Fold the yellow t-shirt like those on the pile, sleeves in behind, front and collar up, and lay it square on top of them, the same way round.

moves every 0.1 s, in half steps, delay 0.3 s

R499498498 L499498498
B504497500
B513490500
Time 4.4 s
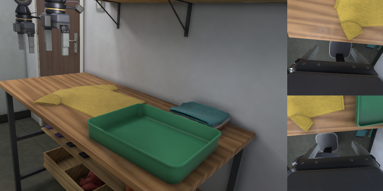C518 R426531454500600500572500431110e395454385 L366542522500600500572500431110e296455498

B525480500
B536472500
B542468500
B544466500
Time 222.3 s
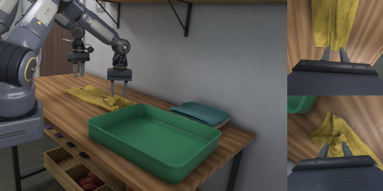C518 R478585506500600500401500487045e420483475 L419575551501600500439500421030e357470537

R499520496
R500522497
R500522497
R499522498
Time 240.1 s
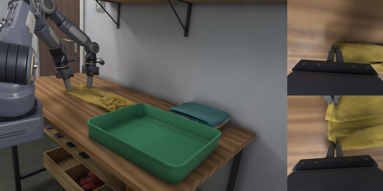C518 R406596552521597513573493432006e388495480 L428597573497599487572493431005e378490547

R499506496
hold
hold
hold
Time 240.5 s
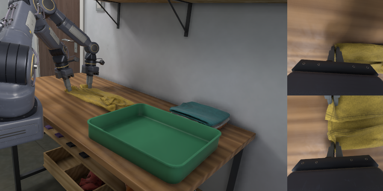C518 R406597552520597512573493432004e388495480 L428597573497599487572493431004e378490547

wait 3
R502498493500502500500 L499496496
R506490491 L502488493
R507482490502500499500 L506480491
R507476490503500498500 L507474490503500498500
R509474488503500498500 L510472487
R513472488503500498500 L510472487503500498500
R515472486504500499500 L513472488506500498500
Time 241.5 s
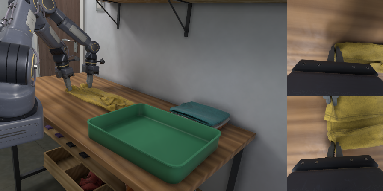C518 R407594550521597513572493431004e387492478 L429594573497599487572493431004e378488545

R514470485504500499500 L514470485506500498500
R515470484504500499500 L516470481506500498500
R517470482506500498500 L517470482506500498500
R520470480506500498500 L520470480506500498500
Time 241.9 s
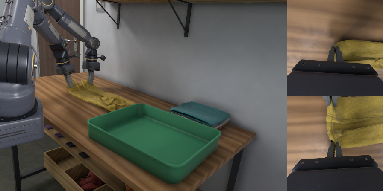C518 R410588548522596515572494431004e388486474 L431589570499600491572494431004e378483542

R522470479506500498500 L522470479506500498500
R524470475504500499500 L523470478509500498500
R525468474507500500500 L525470474509500498500
R528470471507500500500 L528470471509500498500
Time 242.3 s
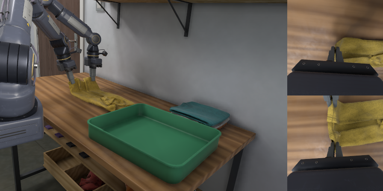C518 R414582545523595519572496431004e389480470 L435582566501600495572496431004e378479538

R530472470507500500500 L530470470509500498500
R533474470507500500500 L531474469509500498500
R533474467507500500500 L533474467509500498500
R535476466507500500500 L533476467507500500500
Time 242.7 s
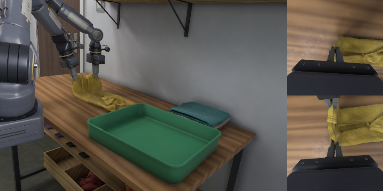C518 R419576539524594524572499431004e392472463 L441576561502600501572500431004e380475532

R535478466508500501500 L535478466508500501500
R536482465508500501500 L538482464510500500500
R539484463508500501500 L539484463510500500500
R539488463507502502500 L538486464510500500500
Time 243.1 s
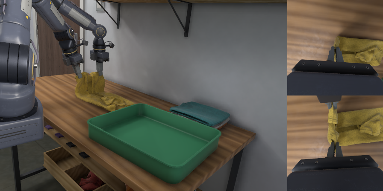C518 R427571533524593529572503431004e396466457 L448571555503600507572503431004e384473526

R538490461507502502500 L538490461510502500500
R538492461508500501500 L538494461510502500500
R539496463508500501500 L539496463508500501500
R538500464507500502500 L538498464508500501500
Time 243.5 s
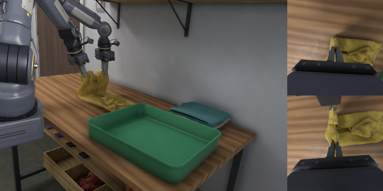C518 R435568525523591534572508431004e403461450 L457568547502599514572508431004e389473519

R538502464507502502500 L538502464508500501500
R537504462510502503500 L538506464510502503500
R535508466508500504500 L535508466510502503500
R535512466508500504500 L535510466510500503500
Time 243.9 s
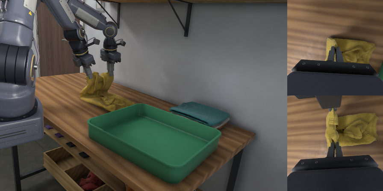C518 R444568518521590539572513432004e412457444 L465568540502598521572513432004e397475513

R533512467508500504500 L533512467508500501500
R531514469508500504500 L530516470507500502500
R528516471507500502500 L527516472508502504500
R525520474505502504500 L527520472508502504500
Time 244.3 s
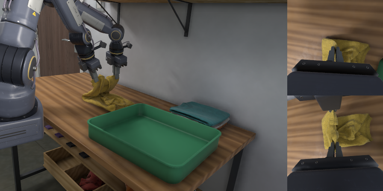C518 R452570510519588544571519432004e423456439 L473570532500596527571519432004e404480506

R525520476506502505500 L524520475507500502500
R523522478506500505500 L523522478507500502500
R522522479506500505500 L522522479506500505500
R518522481506500505500 L518522481506502505500
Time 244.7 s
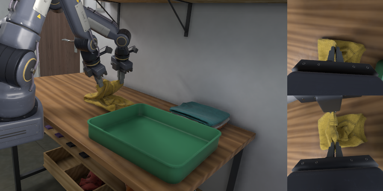C518 R458574505517586548570524433004e435458436 L479574526497595532570525433004e411486500

R517522482505500504500 L517522482505502504500
R515522484505500504500 L514524485505500504500
R512522486505500504500 L512522486505500504500
R510524487505500504500 L510522487505500504500
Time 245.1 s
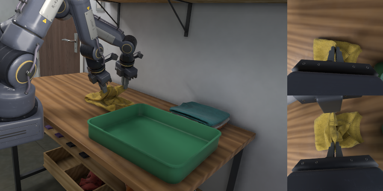C518 R463579500514584552569530434004e447461432 L484579522495593537569530434004e416493496

R509522488505500504500 L509520488504500502500
R508520491504500505500 L507520492504500502500
R507518492502500503500 L507520492504500502500
R505520494502500503500 L505520494502500503500
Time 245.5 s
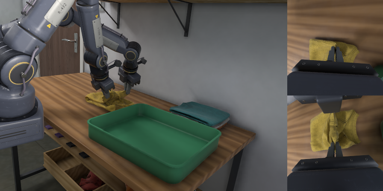C518 R466584497512582555568534435004e456466429 L487584519492591540568534435004e420500492

R502518493 L504516495502500503500
R500510497503500500500 L500510497
hold
R497498500
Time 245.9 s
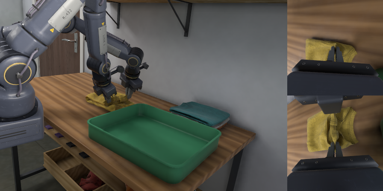C518 R468589496510582557567537436004e463471428 L489589518490590542567537436004e423506490

hold
hold
hold
R498498501 L497498502
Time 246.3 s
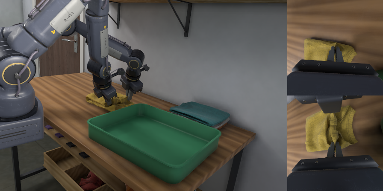C518 R468589495510581558567538436004e463471428 L490590517490590542567538436004e423507490

hold
R497500502 L497498502
hold
hold
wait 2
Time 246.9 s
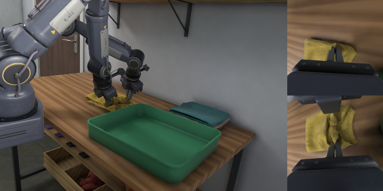C518 R468589496510581558567538436004e463471428 L489590518490590542567538436004e423506490

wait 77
R497496500499500498510 L496498501499500498510
R497496500499500498513 L497498500500500497512
R499498498499500498500 L499498498499500496500
R502500496496500498510 L502500496498500497515
R502500496494500495500 L502500496496500495500
R500500497494500492500 L500500497495500494500
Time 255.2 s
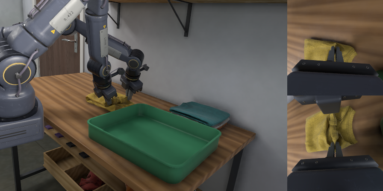C518 R468589496510581557567537436016e462471428 L489590518491590542568537436012e422505491

R496502501491500492500 L496498501491500492500
R494502502490500490500 L492500503489500488500
R494500505489500488500 L494500505489500488500
R494500502489500488503 L496500501489500488503
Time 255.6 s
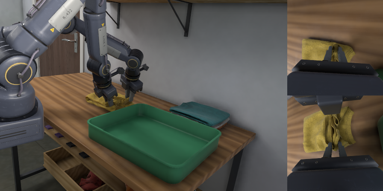C518 R469590495513583554569531435020e457468433 L490590517494592539569532435019e421503492

R498500501493500490500 L497502500490500490500
R502498499494500492500 L499502498494500492500
R502500496494502492497 L500504497495500494500
R502500496495500494500 L502504496494500495500
